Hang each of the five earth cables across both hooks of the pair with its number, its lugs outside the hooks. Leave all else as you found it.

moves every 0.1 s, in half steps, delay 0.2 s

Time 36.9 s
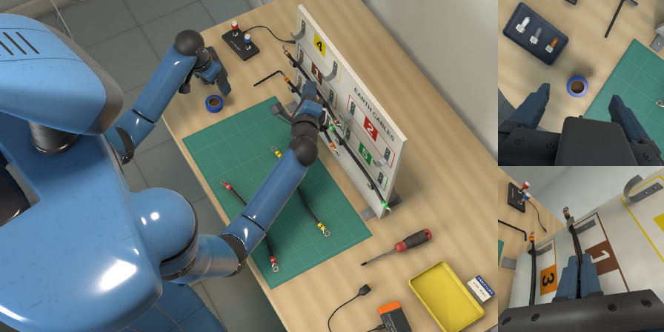C560 R533891541511516598536408511008e480889418 L467919562519596519577497436094e409893494

hold
hold
hold
R490496492
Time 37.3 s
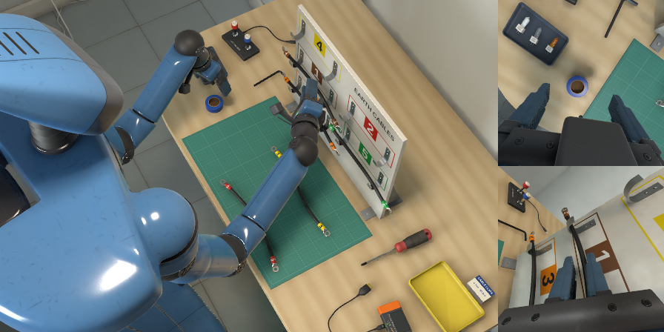C560 R533891541511516598537408511020e480889418 L467919562519596519577497436094e409893494

R478496486
R458500468498500506500
R444504450495500513507
R445520435493500521500
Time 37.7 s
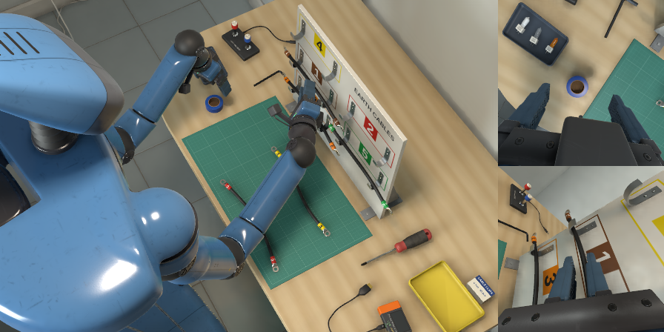C560 R531891539512517598537408511020e478890416 L467919563519596519577497436094e409893494

R456536429488500528500
R464544428484500533500
R470546430483500534500
R472546430482500532500
